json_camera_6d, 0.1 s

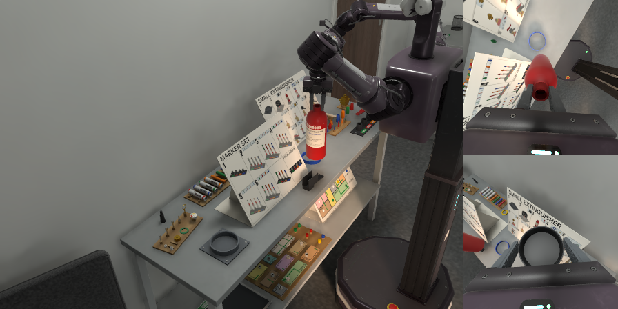R 395 -448 1953, -58 71 40, -7 -54 84, 91. L 339 -189 1644, 8 84 54, 96 9 -27, 31. Base. Camera 1084, -7 -84 -54
{"right": {"position": [0.395, -0.448, 1.953], "rotation": [-0.811, -0.457, -0.366, -0.075, -0.539, 0.839], "gripper": 0.091}, "left": {"position": [0.339, -0.189, 1.644], "rotation": [0.277, -0.537, 0.797, 0.958, 0.089, -0.274], "gripper": 0.031}, "base": [0.000, 0.000, 0.000]}

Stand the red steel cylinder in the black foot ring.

{"right": {"position": [0.399, -0.450, 1.957], "rotation": [-0.809, -0.462, -0.364, -0.073, -0.536, 0.841], "gripper": 0.081}, "left": {"position": [0.342, -0.193, 1.646], "rotation": [0.280, -0.537, 0.796, 0.957, 0.092, -0.275], "gripper": 0.000}, "base": [-0.009, 0.025, 0.046]}
